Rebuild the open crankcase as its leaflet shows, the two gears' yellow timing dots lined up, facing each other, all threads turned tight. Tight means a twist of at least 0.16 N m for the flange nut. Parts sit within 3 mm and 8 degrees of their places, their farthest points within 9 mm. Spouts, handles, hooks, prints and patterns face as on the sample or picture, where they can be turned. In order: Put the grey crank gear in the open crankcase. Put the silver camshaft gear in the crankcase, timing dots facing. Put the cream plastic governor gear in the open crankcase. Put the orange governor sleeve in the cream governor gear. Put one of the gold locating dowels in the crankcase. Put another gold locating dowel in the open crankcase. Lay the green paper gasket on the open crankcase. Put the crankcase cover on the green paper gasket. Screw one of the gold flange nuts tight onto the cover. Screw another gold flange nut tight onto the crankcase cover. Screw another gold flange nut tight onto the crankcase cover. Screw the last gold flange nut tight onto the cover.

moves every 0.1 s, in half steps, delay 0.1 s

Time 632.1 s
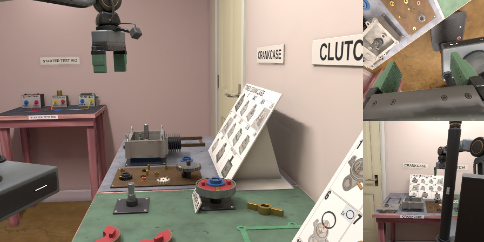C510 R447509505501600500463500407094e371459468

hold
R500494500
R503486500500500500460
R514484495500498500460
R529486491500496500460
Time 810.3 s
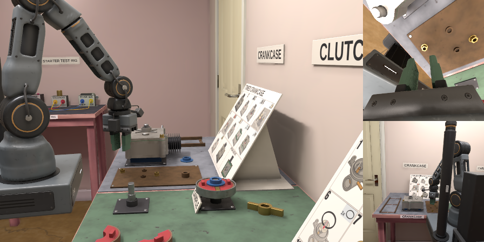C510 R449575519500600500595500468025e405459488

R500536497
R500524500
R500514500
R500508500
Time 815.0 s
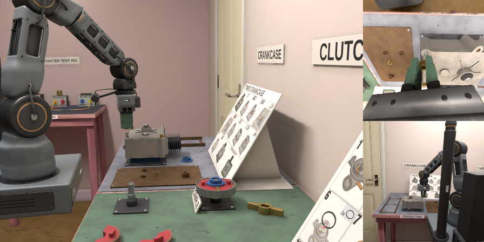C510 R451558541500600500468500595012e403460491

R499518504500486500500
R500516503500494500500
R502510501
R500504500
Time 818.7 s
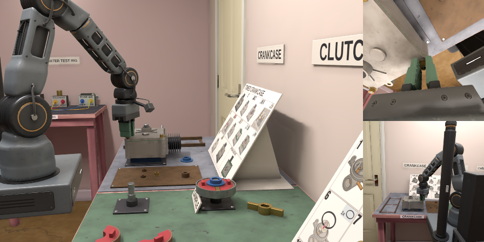C510 R451566542500600501446501416012e406461495

R501500498500604500500
R501500498500604500500
R501500498500606500500
R501500498500606500500
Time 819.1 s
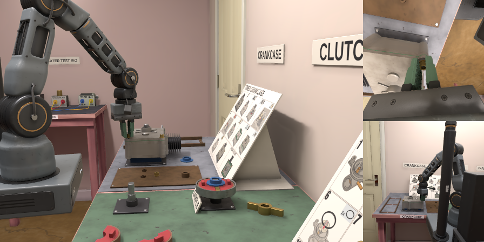C510 R451566542501600501402501480012e406461495

R501500498500604500500
R498500499500596500500
R498500499500560500500
R498500499500522500500
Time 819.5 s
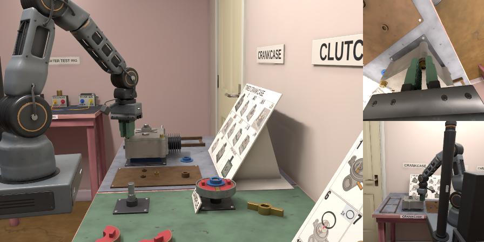C510 R451566542501600500410501544012e406461495

hold
hold
R500500497500500500510
R500500497500500500508
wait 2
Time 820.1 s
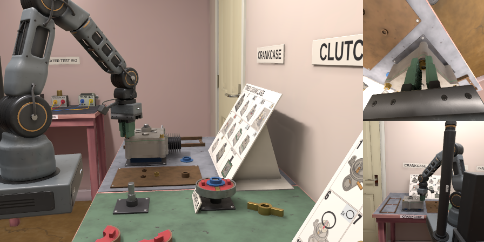C510 R451566542501600500411500545016e406461495

R500500500500492500500
R500500503500454500500
R502500501500414500500
R500500500500398500500
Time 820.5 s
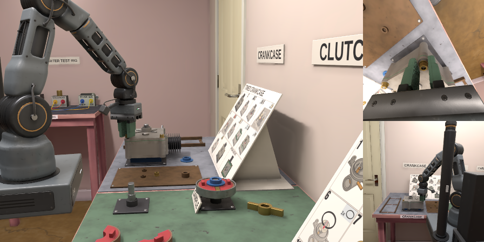C510 R451566542501600500401501513020e406461495

R500500500500396500500
R500500500500394500500
R500500500500394500500
R500500500500394500500
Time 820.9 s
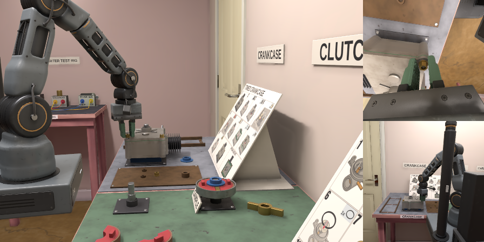C510 R451566542501600501422501438020e406461495

R500500500500394500500
R500500500500394500500
R500500500500394500500
R500500500500394500500
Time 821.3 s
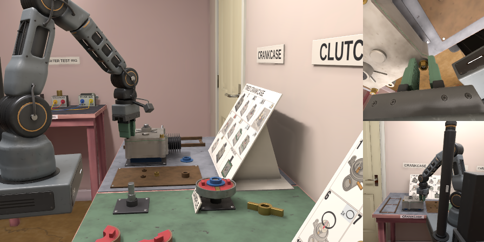C510 R451566542501600501481501402020e406461495

R501500498500394500500
R501500498500396500500
R500500500498396499500
R500500500498394499500
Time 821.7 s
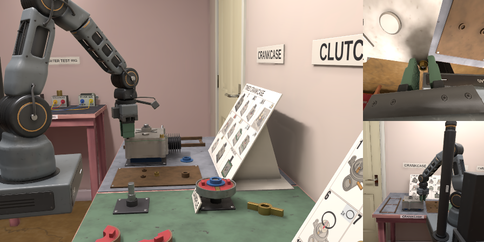C510 R451566542501600501565500424020e407461495

R500500500500394500500
R500500500500396500500
R500500500500396500500
R500500500500394500500
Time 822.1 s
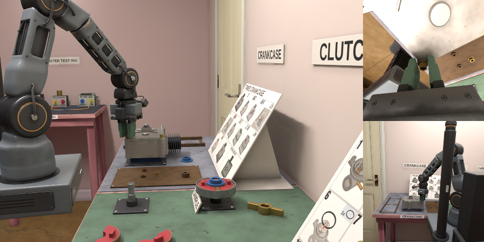C510 R451566542501600501600499495020e407461495

R500500500500394500500
R500498500500394500500
R500498500500394500500
R500500500500396500500
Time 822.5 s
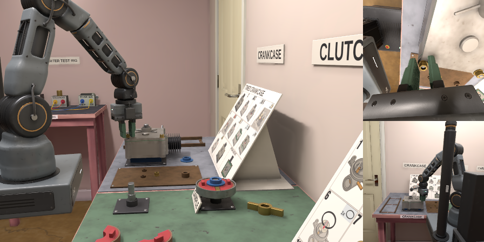C510 R451566542500600501579499561020e407461495

R500500500500396500500
R500500500500394500500
R498500499500400500500
R500500500500440500500
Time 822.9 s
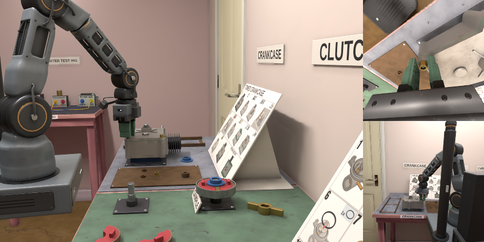C510 R451566542500600500503500600020e407461495

R500500500500480500500
hold
R500500500500500500487
hold
hold
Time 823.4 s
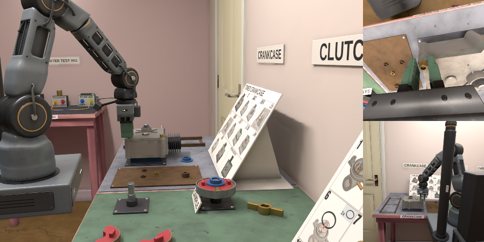C510 R451566542500600500494500600020e407461495

hold
hold
R500500500
R500500500500508500500
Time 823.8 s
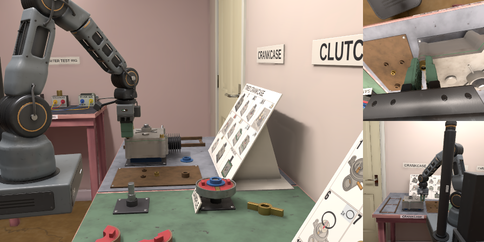C510 R451566542500600500494500600012e407461495

R500500500500546500500
R500500500500584500500
R500500500500602500500
R500500500500606500500
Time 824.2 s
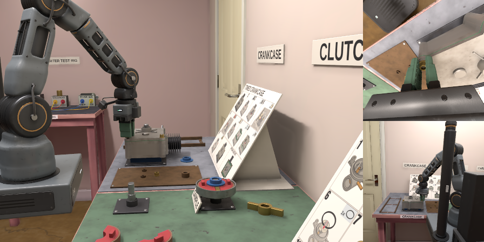C510 R451566542500600501555500584012e407461495

R500500500500604500500
R500500500500604500500
R500500500500606500500
R500500500500608500500
